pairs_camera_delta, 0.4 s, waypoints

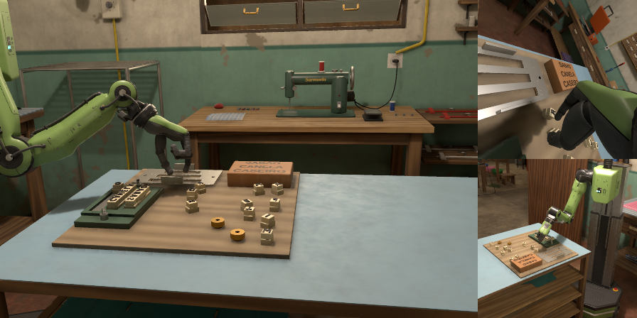R -152 24 1143, 17 98 -7, 92 -14 36, 13, tips 15 27 124, 15 67 126, 6 43 74, -10 40 66. Base. Camera 407, -3 -96 -27

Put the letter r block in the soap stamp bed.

position x=+51 y=+13 z=+10 rotation rx=-7.7 ry=-9.4 rz=-6.3 grip=-1 thumb thumb_x=+0 thumb_y=+0 thumb_z=+0 index index_x=+0 index_y=+0 index_z=+0 middle middle_x=+0 middle_y=+0 middle_z=+0 ring ring_x=+0 ring_y=+0 ring_z=+0 | base forward=+0 left=+0 turn_left=+0.0
